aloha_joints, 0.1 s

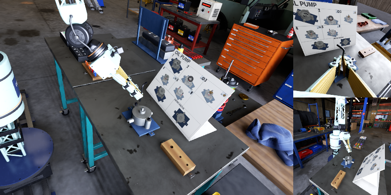R joints 49 33 132 -17 -31 3, 594 -562 146, 58 -42 -70, -55 -83 4, 5. Torso joints 157. Base. Camera 197 -1081 631, 53 60 -61, 81 -56 16
[0.849, 0.579, 2.302, -0.304, -0.548, 0.048, 0.03, 0.157, 0.000, 0.000, 0.000]

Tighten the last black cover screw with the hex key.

[0.900, 0.588, 2.301, -0.604, -0.567, 0.195, 0.00, 0.157, 0.000, 0.000, 0.000]
